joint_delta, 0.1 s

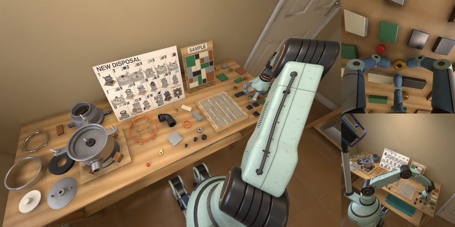R joints 55 48 72 11 54 -135, 325 -514 6, 1 -1 -100, 29 96 0, 38, tips 0 -27 132, 24 14 133, -23 13 133. Torso joints 180. Base. Camera 42 180 637, 50 -23 -83, -42 -91 0

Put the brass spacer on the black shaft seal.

R499504500501495500499t500500500i500500500m499500500
